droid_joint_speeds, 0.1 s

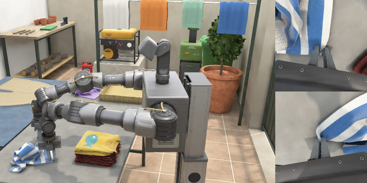R joints 92 5 -134 35 -56 33 -57, 724 -235 29, 11 1 -99, -18 98 -1, 3. L joints 90 -19 -123 38 -65 28 73, 609 -47 16, -1 -7 -100, -98 -18 2, 14. Torso joints 688. Base. Camera 215 1282 923, -4 -93 -37, -100 3 1

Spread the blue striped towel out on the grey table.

[0.00, 0.00, 0.00, 0.00, 0.00, 0.00, 0.00, 1.00, 0.00, 0.01, 0.02, 0.02, -0.01, -0.02, 0.01, 0.90, 0.000, 0.000, 0.000, 0.00]
